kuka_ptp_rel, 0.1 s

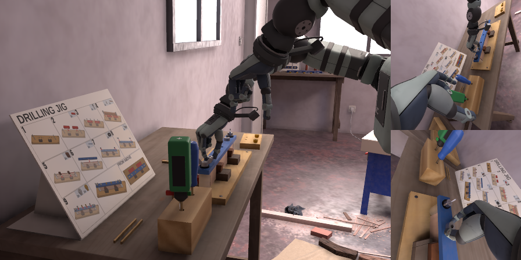R joints 107 13 67 85 41 2 -59, 562 37 95, 2 -2 -100, 71 70 0, 8, tips 13 24 104, 13 50 105, 6 38 53, -8 37 46. L joints 160 74 58 115 77 -24 -74, 415 319 284, 1 0 -100, -86 51 -1, 48, tips 13 2 105, 12 -80 106, 5 -36 62, -9 -34 55. Torso joints 716. Base. Camera 303 1098 432, 27 -94 -23, -96 -27 0

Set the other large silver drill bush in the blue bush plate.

R: GRIP(5.6)
R: SET_thumb({thumb_x -1.0, thumb_y -6.0, thumb_z 1.1})
R: SET_index({index_x -1.0, index_y 5.1, index_z 0.1})
L: GRIP(47.3)
